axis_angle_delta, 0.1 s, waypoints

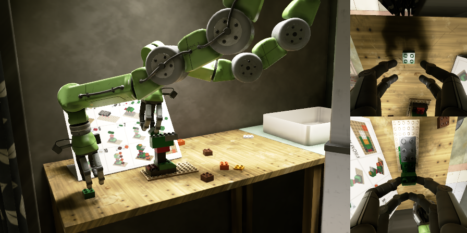R 507 121 172, 5 14 -99, -86 51 3, 25, tips 18 -19 147, 18 22 146, -18 5 141, -18 -5 141. L 546 344 56, -5 -11 -99, 91 -42 0, 48, tips 18 32 147, 18 -32 147, -18 -32 147, -18 32 147. Base. Camera -233 901 427, 61 -77 -20, -79 -62 -4

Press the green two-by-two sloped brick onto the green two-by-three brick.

right position: 0.1 0.1 0.2; rotation: -0.21 -0.14 -0.97 0.9; gripper: 1.0; thumb: 0.0 2.7 -1.2; index: 0.0 -3.8 -1.9; middle: 0.0 -1.9 -1.1; ring: 0.0 1.9 -1.1
left position: 0.0 0.0 0.0; rotation: -0.48 0.43 -0.77 0.5; gripper: 4.8; thumb: 0.0 0.0 0.0; index: 0.0 0.0 0.0; middle: 0.0 0.0 0.0; ring: 0.0 -0.1 0.0
base: 0.1 0.0 0.1
